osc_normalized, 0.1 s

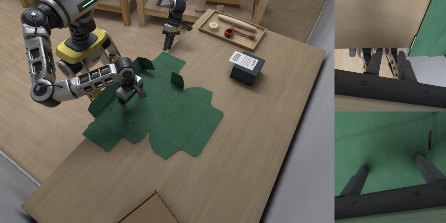R 461 -190 915, 1 0 -100, 0 -100 0, 95. L 383 197 897, 0 -47 -88, 0 -88 47, 30. Base. Camera 886 -568 1696, -30 45 -84, 84 55 0

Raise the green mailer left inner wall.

[0.000, 0.000, 0.000, 0.000, 0.000, 0.000, -0.75, -0.004, -0.039, -0.008, 0.000, 0.000, 0.000, 0.45, 0.000, 0.000, 0.000]
